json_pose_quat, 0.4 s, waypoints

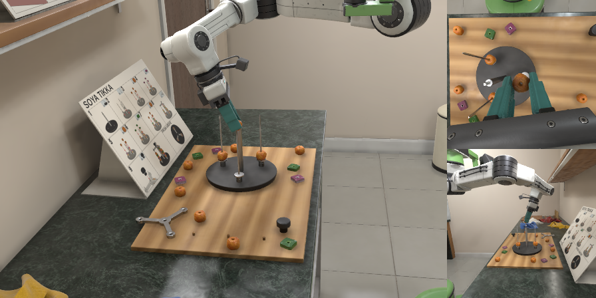R 721 133 1012, -39 -7 -92, -19 98 0, 26. Base. Camera 475 1347 1494, 20 -89 -41, -98 -20 -6
{"arm": {"position": [0.721, 0.133, 1.012], "rotation": [0.202, 0.092, -0.975, 0.019], "gripper": 0.026}, "base": [0.000, 0.000, 0.000]}

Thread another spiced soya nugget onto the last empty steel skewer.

{"arm": {"position": [0.721, 0.133, 0.942], "gripper": 0.024}}
